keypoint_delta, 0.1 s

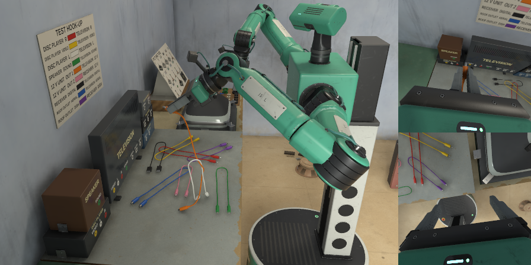R 159 537 1593, -14 99 2, 11 0 99, 110. L -86 393 960, -81 58 9, 11 0 99, 11. Base. Camera 809, -1 44 90, 100 2 0

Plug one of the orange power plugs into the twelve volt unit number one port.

R500500500 L499447502485477491487477512 B500500500
